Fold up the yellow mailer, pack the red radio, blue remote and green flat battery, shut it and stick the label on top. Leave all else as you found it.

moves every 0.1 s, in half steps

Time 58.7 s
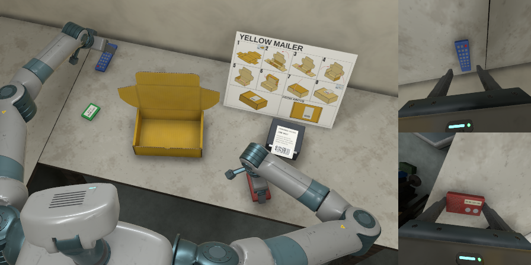C563 R557849376517599503483500598107e606772316 L410834516515587548405500530074e370760405

R498498499500500500490
R498492499500500500490
R495462503500498500490
R484430510500492500500
R456408531501476498500
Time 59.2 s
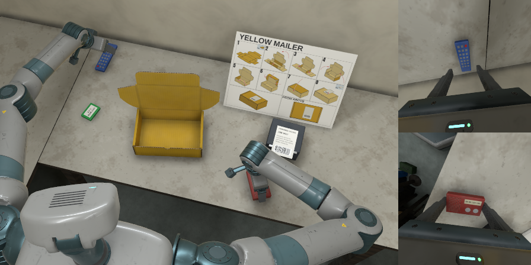C563 R556845377517599503481500598107e607770317 L410834516515587548405500530074e371760405

R425406555500458500500
R397418576500444500500
R383434590500436500500e434494628
R377444593500434500500e426492628
R376450594501432498500e420490623
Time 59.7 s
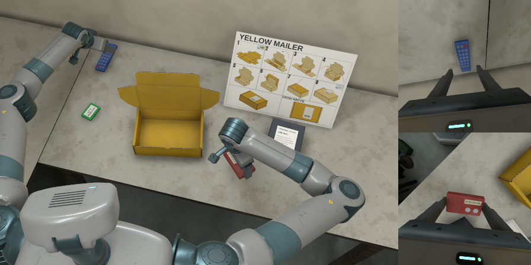C563 R534828395514599510441500581107e593767344 L410835516515587548405500530074e370760405

R375458593502432501500e413488615
R372470593502430501500e409488609
R370482595502430501500e405488600
R371490598503430500500e400490594
R371496598503432500500e395490587
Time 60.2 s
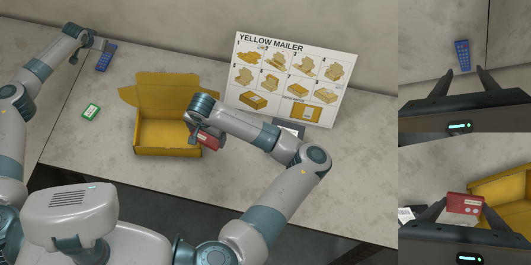C563 R509823413508599515411500546107e577765362 L410834516515587548405500530074e370760405

R373498595502432501500e397488578
R388498583502440501500
R408498569502450501500
R443498543504470501500
hold
